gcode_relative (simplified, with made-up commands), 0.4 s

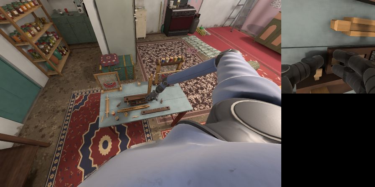R 641 -366 34, 17 36 -92, 15 91 39, 16, tips 0 -20 177, 15 18 178, -15 18 178. Base. Head -23 53. Camera 124 -38 998, 54 -23 -81, -40 -92 0

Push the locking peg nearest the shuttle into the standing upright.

G91 G1 X10.0 Y-1.8 Z0.8 A0.0 B0.0 C0.0 S16.1
